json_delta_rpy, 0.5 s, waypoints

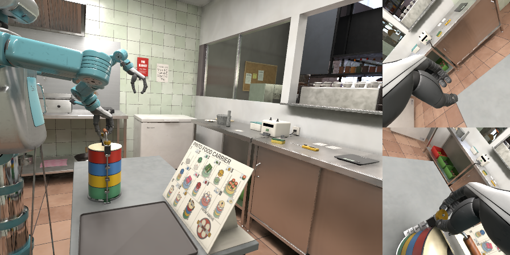R 378 16 1055, 0 0 -100, 90 44 0, 19, tips 15 29 124, 24 64 125, 6 62 125. L 598 250 1257, 0 0 -100, -100 0 0, 28, tips 15 -25 125, 21 -68 126, 4 -69 125. Base. Camera 273 -1104 1279, 45 88 -16, 89 -45 6

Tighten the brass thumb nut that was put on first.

{"right": {"position": {"x": 0.7, "y": 0.7, "z": 0.0}, "rotation": {"roll": -0.2, "pitch": -0.3, "yaw": -27.1}, "grip": 0.04, "thumb": {"thumb_x": 1.2, "thumb_y": 15.6, "thumb_z": -4.1}, "index": {"index_x": -1.1, "index_y": -7.7, "index_z": -2.0}, "middle": {"middle_x": 0.0, "middle_y": -6.0, "middle_z": -2.0}}, "left": {"position": {"x": 0.0, "y": -0.2, "z": 0.1}, "grip": 0.30, "thumb": {"thumb_x": 0.1, "thumb_y": 0.4, "thumb_z": 0.0}, "index": {"index_x": 0.0, "index_y": -0.1, "index_z": 0.0}, "middle": {"middle_x": 0.0, "middle_y": -0.2, "middle_z": 0.0}}, "base": {"forward": 0.1, "left": 0.0, "turn_left": 0.0}}
